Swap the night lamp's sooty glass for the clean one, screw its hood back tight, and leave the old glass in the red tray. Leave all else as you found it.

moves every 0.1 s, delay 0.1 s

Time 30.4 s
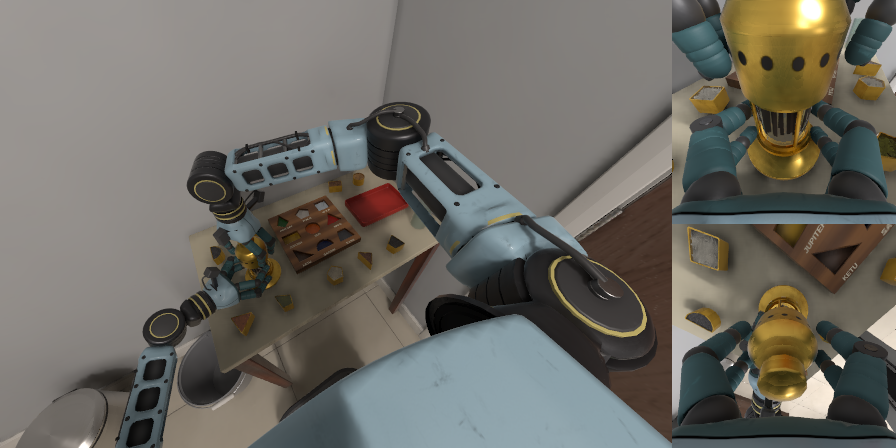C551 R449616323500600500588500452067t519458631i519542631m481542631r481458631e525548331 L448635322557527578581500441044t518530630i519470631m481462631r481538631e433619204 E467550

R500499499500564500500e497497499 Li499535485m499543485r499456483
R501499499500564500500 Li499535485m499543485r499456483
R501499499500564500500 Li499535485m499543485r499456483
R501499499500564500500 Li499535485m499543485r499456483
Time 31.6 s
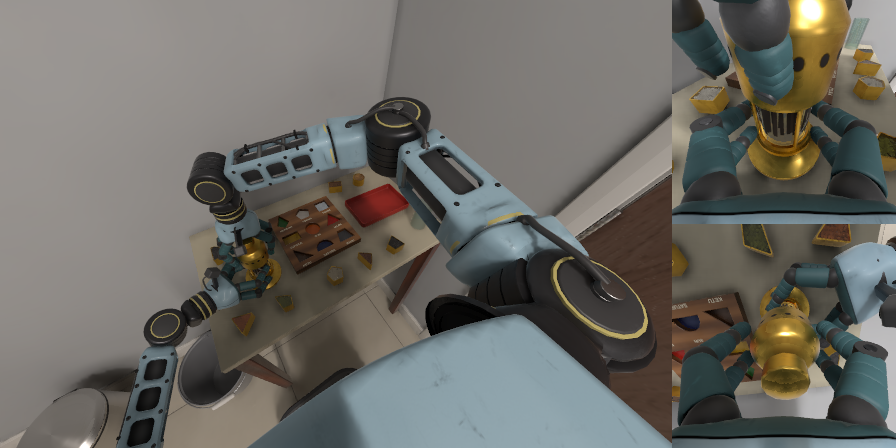C551 R449617323500600500402500480067t518458631i519542631m481542631r481458631e524547330 L448636322557527578581500441044t518530630i519470631m481462631r481538631e433619204 E467550

R501499498500564500500 Li499535485m499543485r499456483
R501499499500564500500e499496499 Li499535485m499543485r499456483
R500499499500564500500 Li499535485m499543485r499456483
R500499499500564500500e499496499 Li499535485m499543485r499456483
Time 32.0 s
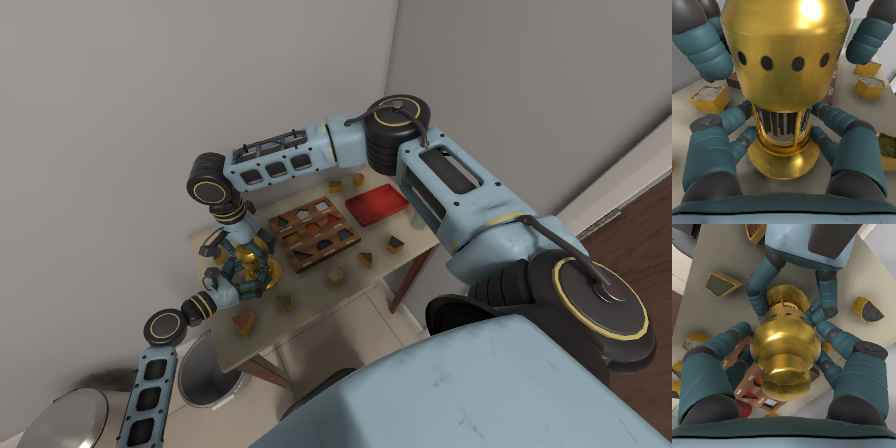C551 R449616323500600500412500547067t518458631i519542631m481542631r481458631e524546330 L448635322557527578581500441044t518530630i519470631m481462631r481538631e433619204 E467550

R500499499500564500500 Li499535485m499543485r499456483
R501499499501564500500e500494499 Li499535485m499543485r499456483
R501499499501564500500 Li499535485m499543485r499456483
R501499499501564500500 Li499535485m499543485r499456483
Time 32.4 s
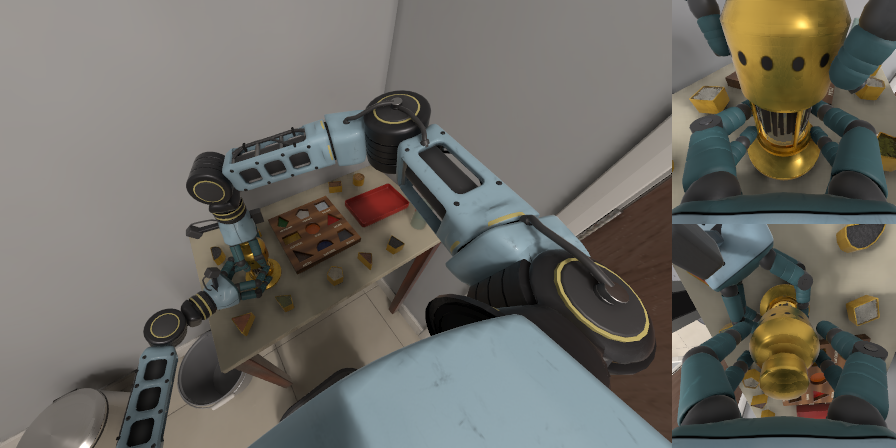C551 R449616323500600500480500598067t518458631i519542631m481542631r481458631e523544330 L448635322557527578581500441044t518530630i519470631m481462631r481538631e433619204 E467550

R500499499500564500500e499497499 Li499535485m499543485r499456483
R500500499500564501500 Li499535485m499543485r499456483
R500500499500561500500t500507500i500494500m500494500r500506500e498494498 Li499535485m499543485r499456483
R501499499500544500500t500503500i500496500m500496500r500504500 Li499535485m499543485r499456483
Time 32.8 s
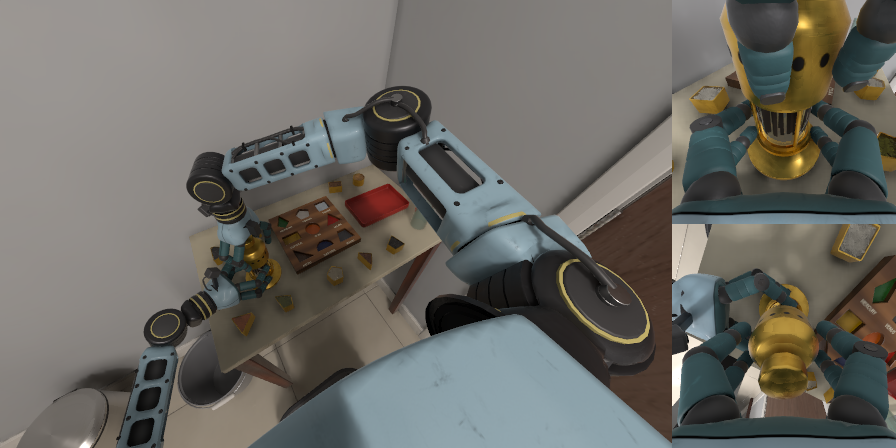C551 R449616323500600500546500589067t518458631i519542631m481542631r481458631e523543330 L448635322557527578581500441044t518530630i519470631m481462631r481538631e433619204 E467550

R501499499500524500500t500512499i500481498m500481498r500519498 Li499535485m499543485r499456483
Rt500500501i500495500m500495500r500505500 Li499535485m499543485r499456483
Rt500503500i500496500m500496500r500504500 Li498535485m499543485r499456483
Rt500515498i500479496m500480496r500521496 Li498535485m499543485r499456483
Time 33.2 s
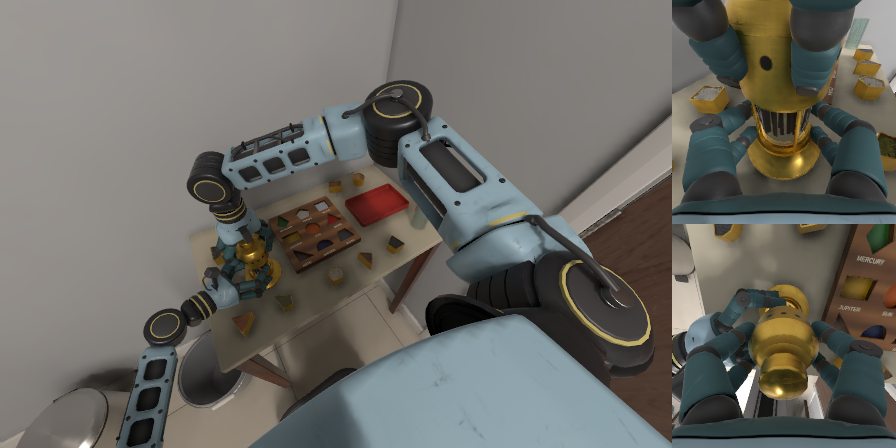C551 R449616323500600499577500564056t518463631i519536631m481535631r481464631e523541329 L448635322557527578581500441044t518530630i519470631m481462631r481538631e433619204 E467550

Rt500526494i500464489m500464489r500537489 Li498535485m498543485r499456483
Rt500530491i500457483m500458483r500544483 Li498535485m498543485r499456483
R501499499501497500500 Li498535485m498543485r499456483
R501499499501479500500t500528492 Li498535485m498543485r499456483
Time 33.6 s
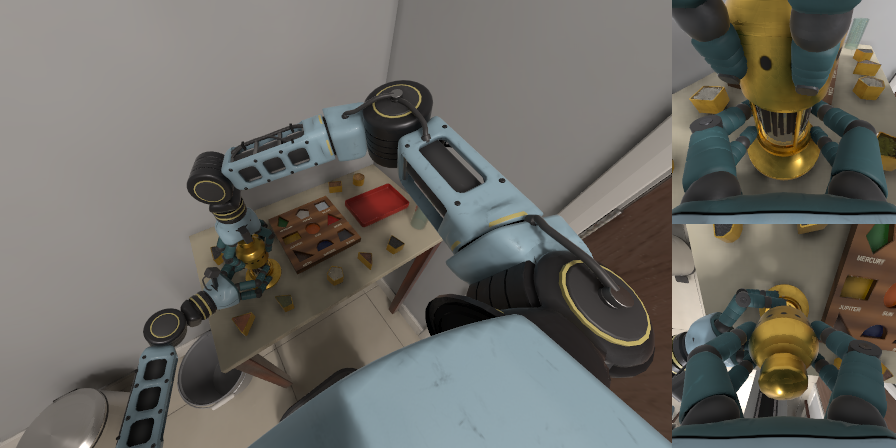C551 R449616323500600499577500564053t519465630i519534631m481534631r481466631e523542329 L448635322557527578581500441044t518530630i519470631m481462631r481538631e433619204 E467550

R501499499500458500500 Li498535485m498543485r499456483
R501499499500443500500e501505501 Li498535485m498543485r499455482
R501499499500438500500 Li498535485m498543484r499455482
R501499499500436500500 Li498535485m498543485r498456483
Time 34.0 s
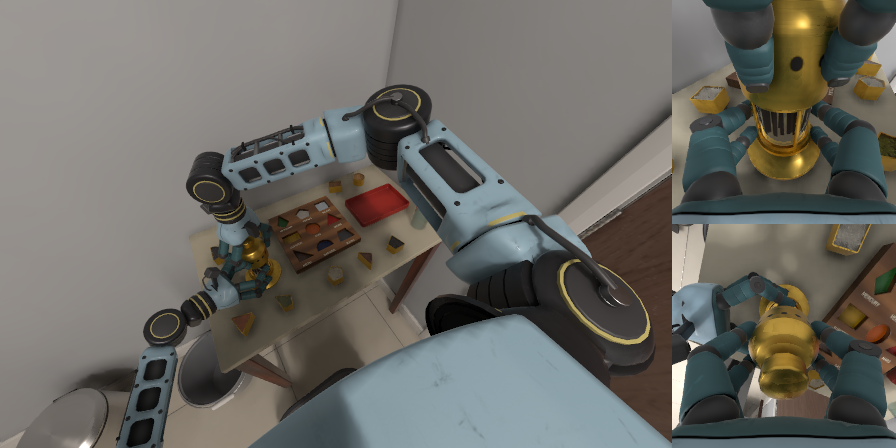C551 R449616323500600500537500593053t519466630i519535631m481534631r481466631e523543329 L448635322557527578581500441044t518530630i519470631m481462631r481538631e433619204 E467550

R501499499500436500500e502504501 Li498535485m498543485r498456483
R501499499500436500500 Li498535485m498543485r498456483
R501499499500436500500 Li498535485m498543485r498456483
R501499499500436500500e499503500 Li498535485m498543485r498456483
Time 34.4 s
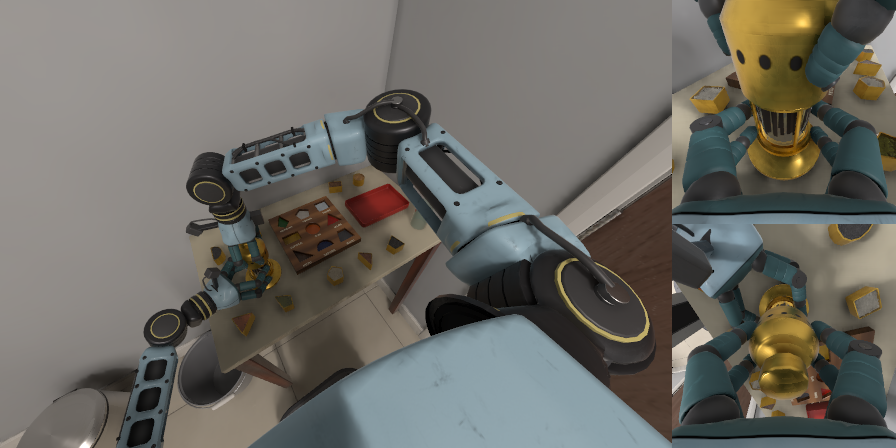C551 R449616323500600500461500592053t519466630i519535631m481534631r481466631e524544330 L448636322557527578581500441044t518530630i519470630m481462631r481538631e433619204 E467550

R501499499500436500500 Li498535485m498543485r498456483
R501499498500437500500 Li498535485m498543485r498456483
R501499498499437500500 Li498535485m498543485r498456483
R502499498499436500500e499502500 Li498535485m498543485r498456483
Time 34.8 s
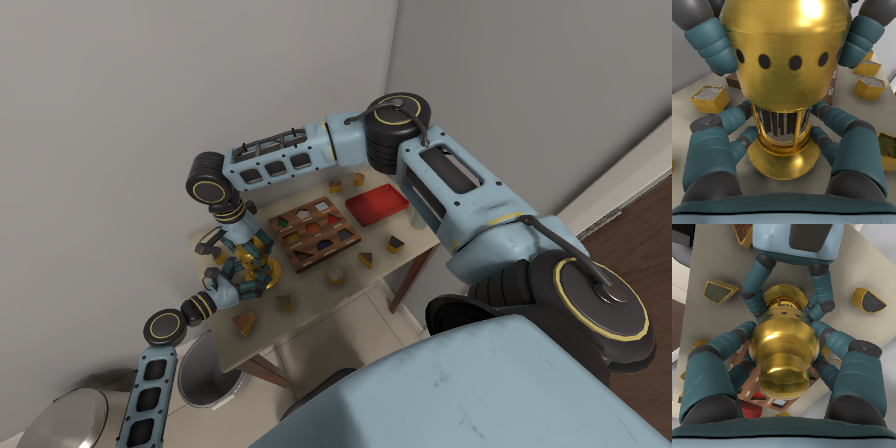C551 R449616323500600500405500530053t519466630i519535631m481534631r481466631e524546330 L448635322557527578581500441044t518530630i519470630m481462631r481538631e433619204 E467550

R501499499500436500500 Li498535485m498543485r498456483
R501499499500436500500 Li498535485m498543485r498456483
R501498499500436500500 Li498535485m498543485r498456483
R502498499500436500500e501503501 Li498535485m498543485r498456483
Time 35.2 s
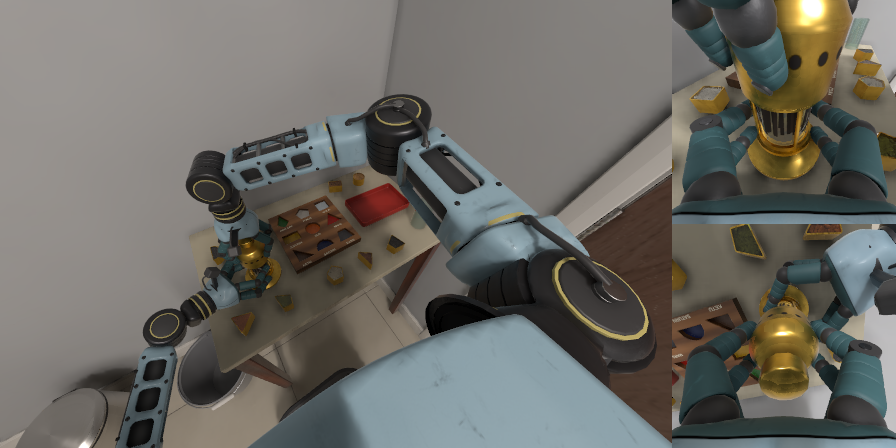C551 R449615323500600500407500463053t519466630i519535631m481534631r481466631e524546330 L448635322557527578581500441044t518530630i519470630m481462631r481538631e433619204 E467550

R502499499500436500500 Li498535485m498543485r498456483
R502499499500437500500 Li498535485m498543485r498456483
R502499499500437499500e498501499 Li498535485m498543485r498456483
R502498499500436499500 Li498535485m498543485r498456483
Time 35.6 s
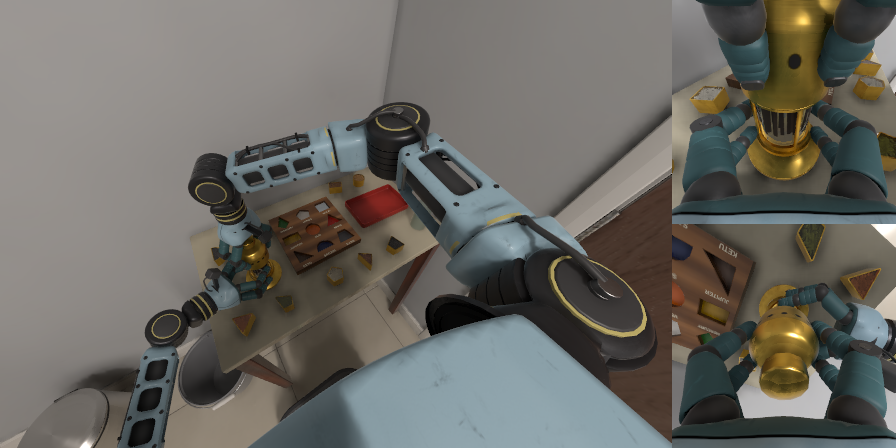C551 R449617323499600500460500409053t519466630i519535631m481534631r481466631e525549331 L448636322557527578581500441044t518530630i519471630m481462631r481538631e433619204 E467550

R502498499500436500500 Li498535485m498543485r498456483
R502498499500436500500 Li498535485m498543485r498456483
R502498499500436500500e500501500 Li498535485m498543485r498456483
R502498499500436500500 Li498535485m498543485r498456483
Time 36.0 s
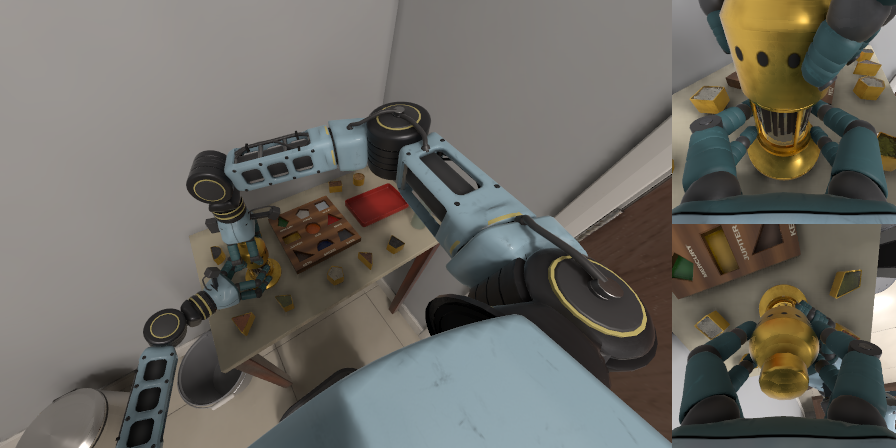C551 R449615323500600500535500407053t519466630i519535631m481534631r481466631e525549331 L448635322557527578581500441044t518530630i519471630m481462631r481538631e433619204 E467550

R502498499500437500500 Li498535485m498543485r498456483
R502498500500437500500e500501500 Li498535485m498543485r498456483
R501498499501440500500 Li498535485m498543485r498456483
R501497499501456500500 Li498535485m498543485r498456483
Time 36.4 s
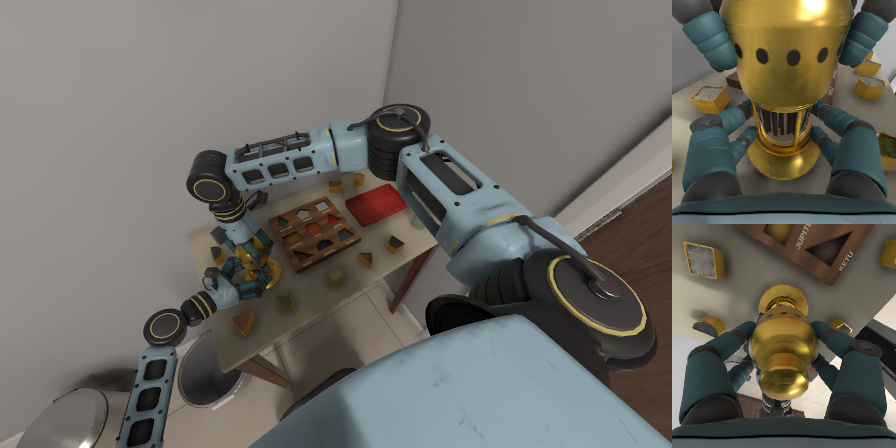C551 R449615323500600499591500458053t519466630i519534631m481534631r481466631e525549331 L448635322557527578581500441044t518530630i519470630m481462631r481538631e433619204 E467550

R502495499500475500500 Li498535485m498543485r498456483
R502495499i501457483m501458483r501542483 Li498535485m498543485r498456483
R501496499500497500500 Li498535485m498543485r498455482
Ri501457483m501458484r501542484 Li498535485m498543485r498455482
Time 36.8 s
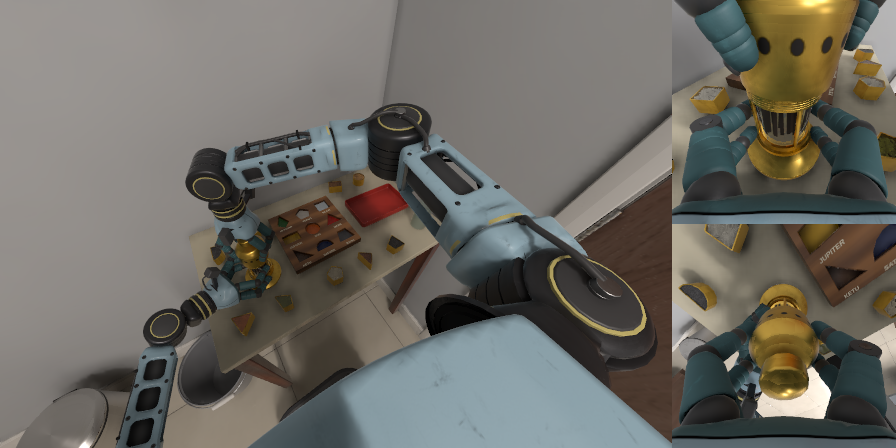C551 R449614323500600499599500487053t519466630i519535631m481534631r481466631e525549331 L448635322557527578581500441044t518530630i519470630m481462631r481538631e433619204 E467550

Ri501457483m501458484r501542484 Li498535485m498543485r498456483
Ri501457483m501458484r501542484 Li498535485m498543485r498456483
R501497499i501457482m501458483r501542483 Lt500485497i499528490m499534491r499465489
R501490499i501457482m501458483r501542483 Lt500495500i499510498m499512499r499487499
R502480498500501500500i501457483m501458484r501542484 Lt500501500i500499500m500499500r500501500
